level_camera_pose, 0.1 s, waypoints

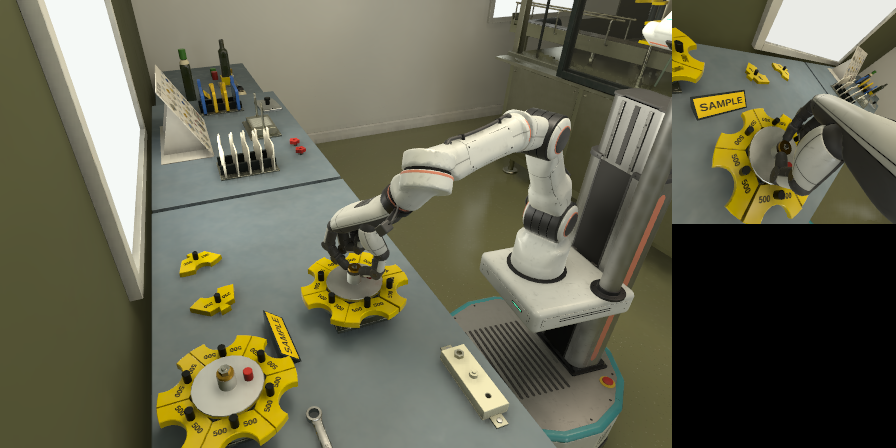R 24 596 728, 0 100 0, -81 0 59, 13, tips 25 42 154, 25 89 157, 9 64 89, -14 60 80, -31 59 72. Camera 700, -1 55 84, 100 3 0
R506649432500600500419500559013t500500500i500500500m500500500r500500500l500500500

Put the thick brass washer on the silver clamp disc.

R506646432500600499419500559016t500497500i500502499l501499500
